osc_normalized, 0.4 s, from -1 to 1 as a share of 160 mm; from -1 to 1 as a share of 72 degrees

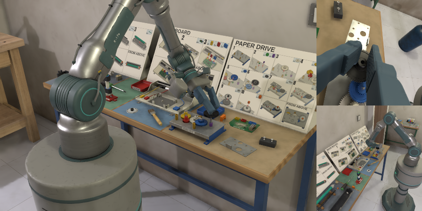R 383 -334 112, -52 -64 -56, -83 54 15, 14. Base. Camera -778 -559 741, 83 31 -46, 33 -94 -6

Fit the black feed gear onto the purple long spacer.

[0.000, 0.004, -0.043, 0.000, 0.000, 0.000, 0.79, 0.000, 0.000, 0.000]
